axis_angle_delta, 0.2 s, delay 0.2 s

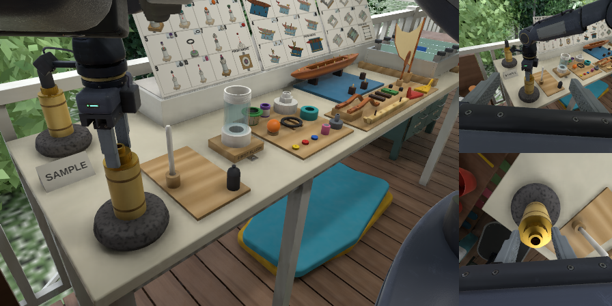R 608 -31 172, 0 0 -100, 54 -84 0, 49. L 352 181 444, 69 -67 -27, -71 -70 -4, 110. Camera 198 246 456, 47 -71 -53, -83 -56 2

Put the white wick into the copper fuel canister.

right position: 0.0 0.1 1.4; rotation: -0.64 -0.21 -0.74 0.2; gripper: 5.1
left position: 0.0 0.0 0.0; rotation: 0.57 -0.82 0.01 0.1
